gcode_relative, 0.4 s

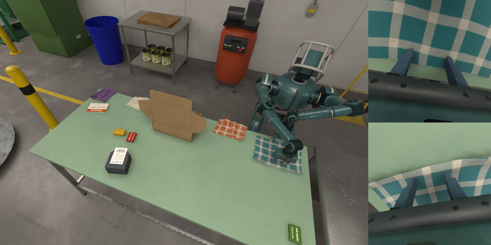R 593 -18 854, -8 0 -100, 0 -100 0, 55. L 412 -20 841, 25 0 -97, -1 -100 -1, 62. Base. Camera 1364 -392 1857, -64 -22 -74, -36 93 2

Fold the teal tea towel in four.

T1 G91 G1 X0.0 Y0.1 Z-7.3 A0.0 B0.0 C0.0 S56.1
T2 G91 G1 X1.4 Y0.1 Z-6.7
